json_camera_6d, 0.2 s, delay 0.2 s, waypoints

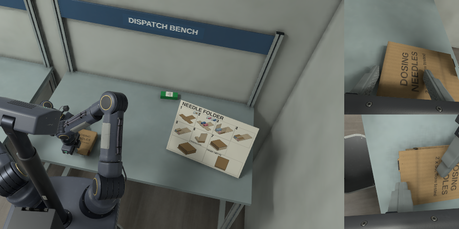R -501 186 1606, -5 52 85, 20 -83 52, 0. L -501 100 1700, 73 60 34, -18 64 -75, 78. Base. Camera 1462, 8 -63 -77
{"right": {"position": [-0.501, 0.186, 1.606], "rotation": [-0.979, -0.194, 0.061, 0.197, -0.834, 0.515], "gripper": 0.000}, "left": {"position": [-0.501, 0.100, 1.700], "rotation": [0.662, -0.483, -0.573, -0.179, 0.641, -0.747], "gripper": 0.078}, "base": [0.000, 0.000, 0.000]}

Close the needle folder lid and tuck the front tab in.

{"right": {"position": [-0.503, 0.193, 1.614], "rotation": [-0.979, -0.194, 0.061, 0.197, -0.834, 0.516], "gripper": 0.000}, "left": {"position": [-0.499, 0.098, 1.696], "rotation": [0.661, -0.476, -0.580, -0.196, 0.636, -0.746], "gripper": 0.074}, "base": [0.000, 0.000, 0.000]}
